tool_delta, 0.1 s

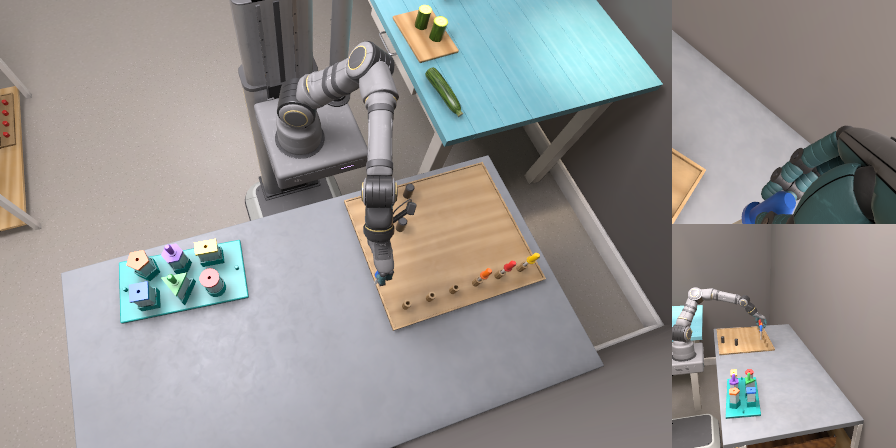R 147 965 318, 1 100 -1, 10 -1 -100, 8, tips 13 28 104, 20 49 105, 6 50 105. Base. Camera 1988, 4 91 41, 100 -4 0

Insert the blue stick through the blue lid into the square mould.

R432496490501499510492t501513496i499494498m500493497 B500500500
